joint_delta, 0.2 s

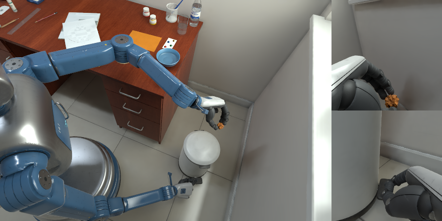R joints 8 8 -1 59 -162 20 -151, 737 -298 62, 28 40 -87, 86 -52 3, 0, tips 47 111 134, 40 150 176, 7 57 91, -14 54 83, -31 53 77. L joints 87 9 -85 83 41 -68 107, 875 -209 737, 22 -48 -85, -96 -28 -8, 27, tips 21 -41 176, 33 -89 178, 9 -91 178, -14 -58 86, -30 -57 78. Torso joints 23. Camera 405 -529 1596, 24 48 -84, 92 -38 5

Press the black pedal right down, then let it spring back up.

R516496493447500462498500t500500500i501505497m500500500r500500500l501500501 L500500500501500500500485t500497499i500502499m500500499r500500500l500500501
